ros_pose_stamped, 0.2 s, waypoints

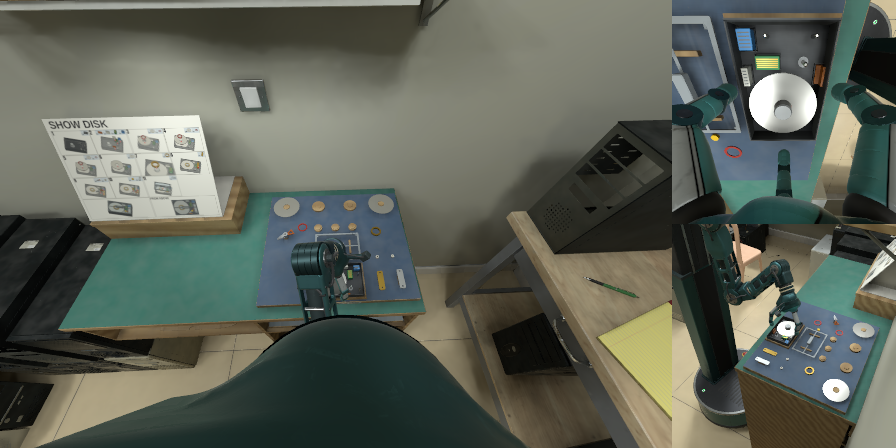R 384 60 919, 0 0 -100, -94 35 0, 120, tips 0 -68 152, 59 34 153, -60 34 153. Base. Head 7 54. Camera 103 9 1576, 58 7 -81, 12 -99 0
pose: {position: {x: 0.3839, y: 0.0605, z: 0.9193}, orientation: {x: 0.570, y: -0.822, z: -0.001, w: 0.000}}
gripper: {position: 0.1198}
thumb: {thumb_x: 0.0000, thumb_y: -0.0675, thumb_z: 0.1525}
index: {index_x: 0.0593, index_y: 0.0342, index_z: 0.1529}
middle: {middle_x: -0.0595, middle_y: 0.0344, middle_z: 0.1527}
base: {forward: 0.0000, left: 0.0000, turn_left: 0.000}
head: {pan: 0.122, tilt: 0.943}

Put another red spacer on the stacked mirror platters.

pose: {position: {x: 0.3840, y: 0.0595, z: 0.9222}, orientation: {x: 0.570, y: -0.822, z: -0.001, w: 0.000}}
gripper: {position: 0.0968}
thumb: {thumb_x: 0.0000, thumb_y: -0.0534, thumb_z: 0.1532}
index: {index_x: 0.0508, index_y: 0.0295, index_z: 0.1529}
middle: {middle_x: -0.0495, middle_y: 0.0283, middle_z: 0.1526}
base: {forward: -0.0001, left: 0.0000, turn_left: -0.001}
